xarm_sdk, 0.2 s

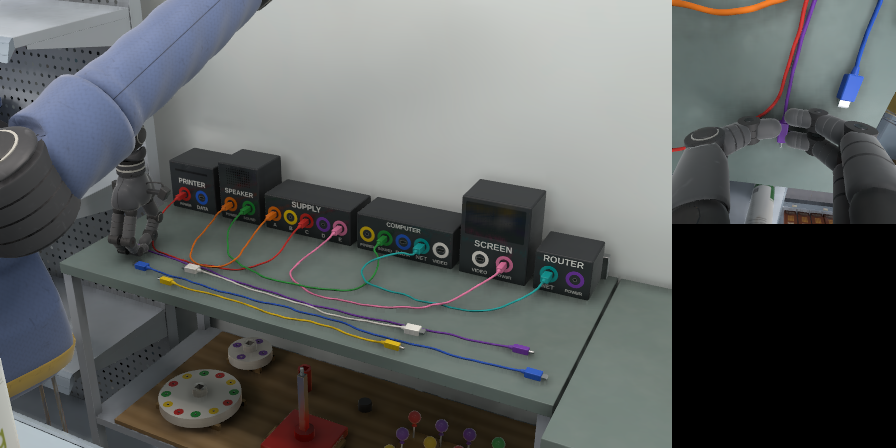R 563 219 5, 0 1 -100, -95 -31 0, 3, tips 0 -15 159, 15 10 160, -15 12 160. Base. Camera -396 -1181 824, 68 60 -42, 65 -76 -2
arm.set_servo_cartesian([562.6, 218.8, 4.9, -179.8, 0.3, -72.1])
arm.set_gripper_position(19)
arm.move_thumb(0.0, -14.9, 158.7)
arm.move_index(15.2, 9.9, 160.0)
arm.move_middle(-15.2, 12.2, 160.3)
base.move(0.0, 0.0, 0.0)

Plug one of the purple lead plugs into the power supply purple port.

arm.set_servo_cartesian([562.6, 218.4, 7.4, -179.8, 0.3, -72.1])
arm.set_gripper_position(0)
arm.move_thumb(0.0, 7.4, 142.5)
arm.move_index(15.2, -8.7, 147.9)
arm.move_middle(-15.2, -8.2, 147.8)
base.move(0.1, 0.0, 0.0)
